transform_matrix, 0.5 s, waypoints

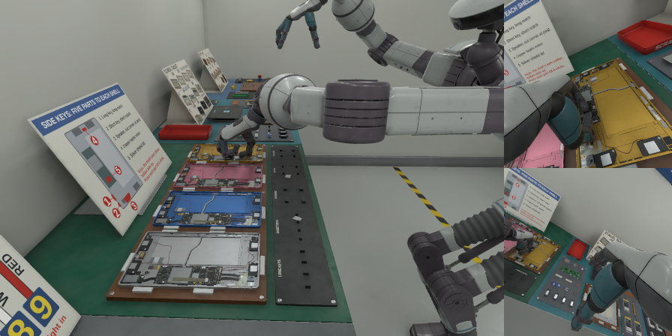R 648 -418 360, 0 0 -100, 100 0 0, 119, tips 21 -14 152, 30 130 154, 6 130 155. L 856 -90 4, -1 -15 -99, -98 -18 3, 7, tips 24 -39 133, 26 -78 136, 9 -54 91. Base. Camera 693 970 444, 9 -91 -41, -100 -10 -1
right matrix: 0.000 1.000 -0.001 0.648 1.000 0.000 0.000 -0.418 0.000 -0.001 -1.000 0.360; gripper: 0.119; thumb: 0.021 -0.014 0.152; index: 0.030 0.130 0.154; middle: 0.006 0.130 0.155
left matrix: 0.179 -0.984 -0.008 0.856 -0.974 -0.176 -0.145 -0.090 0.141 0.034 -0.989 0.004; gripper: 0.007; thumb: 0.024 -0.039 0.133; index: 0.026 -0.078 0.136; middle: 0.009 -0.054 0.091
base: 0.000 0.000 0.000

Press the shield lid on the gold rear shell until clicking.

left matrix: 0.166 -0.981 0.100 0.858 -0.982 -0.174 -0.076 -0.090 0.092 -0.086 -0.992 0.009; thumb: 0.025 -0.039 0.133; middle: 0.009 -0.055 0.093
